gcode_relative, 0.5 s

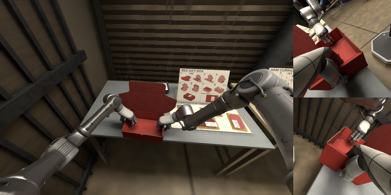R 587 -66 31, 1 7 -100, 8 99 7, 4, tips 17 38 134, 25 58 135, 7 58 135, -11 59 131. L 605 179 45, 0 7 -100, 8 99 7, 28, tips 15 -29 133, 24 -70 134, 6 -77 134, -11 -74 131. Base. Head 5 41. Camera 140 7 728, 75 6 -66, 8 -100 0

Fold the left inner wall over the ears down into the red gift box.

T1 G91 G1 X0.0 Y0.0 Z0.0 A0.0 B0.0 C0.0 S0.4
T1 M100 (index) 0.6 -0.7 -0.7
T2 G91 G1 X0.6 Y7.2 Z-4.3 A1.2 B-0.2 C0.1 S7.5
T2 M100 (thumb) 1.2 -8.0 -1.7
T2 M100 (index) -0.8 9.1 -2.3
T2 M100 (middle) 0.0 6.6 -0.7
T2 M100 (ring) 0.1 5.6 0.0
